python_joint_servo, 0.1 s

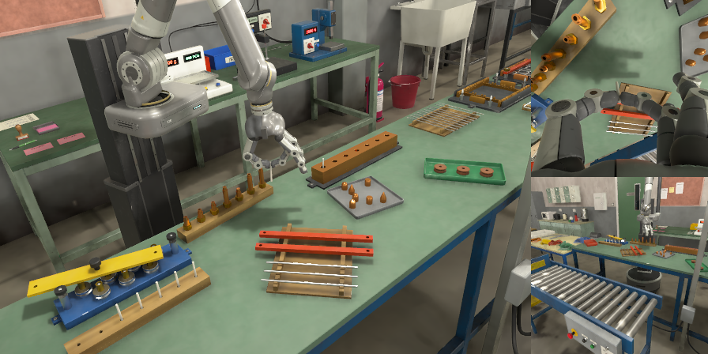R joints -19 24 -10 132 9 25 -45, 457 69 186, 5 3 -100, 82 57 6, 0, tips 0 -13 157, 30 94 176, 0 10 159, -30 94 176. Torso joints 932. Base. Camera 1134 -834 801, -53 68 -50, 82 57 -9
arm.servo_j([-0.323, 0.424, -0.180, 2.307, 0.149, 0.436, -0.791])
arm.gripper.move(0.000)
arm.move_thumb(0.000, -0.013, 0.157)
arm.move_index(0.030, 0.094, 0.176)
arm.move_middle(0.000, 0.010, 0.159)
arm.move_ring(-0.030, 0.094, 0.176)
torso.move(0.932)
base.move(0.000, 0.000, 0.000)

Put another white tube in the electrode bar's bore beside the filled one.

arm.servo_j([-0.475, 0.459, -0.213, 2.255, 0.181, 0.457, -0.705])
arm.move_thumb(0.000, -0.009, 0.155)
arm.move_middle(0.000, 0.002, 0.155)
